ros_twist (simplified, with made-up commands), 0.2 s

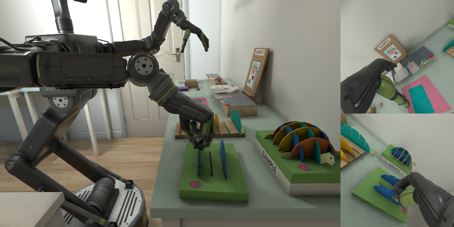R 552 -447 79, 8 -2 -100, 99 -7 8, 0, tips 15 41 124, 24 53 125, 6 52 125, -10 42 56, -22 42 51. L 575 133 285, 0 0 -100, -100 0 0, 96, tips 15 12 123, 21 -106 124, 4 -106 125, -13 -107 122, -28 -104 102. Camera 525 -885 312, -8 94 -33, 100 7 -7

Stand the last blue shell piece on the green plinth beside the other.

right_twist: {linear: {x: -0.001, y: 0.004, z: -0.034}, angular: {x: 0.00, y: 0.00, z: 0.00}}
right_gripper: {position: 0.000}
right_thumb: {thumb_x: 0.000, thumb_y: 0.000, thumb_z: 0.000}
right_index: {index_x: 0.000, index_y: 0.000, index_z: 0.000}
right_middle: {middle_x: 0.000, middle_y: 0.000, middle_z: 0.000}
right_ring: {ring_x: 0.000, ring_y: 0.000, ring_z: 0.000}
right_little: {little_x: 0.000, little_y: 0.000, little_z: 0.000}
left_twist: {linear: {x: -0.001, y: -0.001, z: 0.001}, angular: {x: 0.00, y: 0.00, z: 0.00}}
left_gripper: {position: 0.096}
left_thumb: {thumb_x: 0.000, thumb_y: 0.000, thumb_z: 0.000}
left_index: {index_x: 0.000, index_y: 0.000, index_z: 0.000}
left_middle: {middle_x: 0.000, middle_y: 0.000, middle_z: 0.000}
left_ring: {ring_x: 0.000, ring_y: 0.000, ring_z: 0.000}
left_little: {little_x: 0.000, little_y: 0.000, little_z: 0.000}
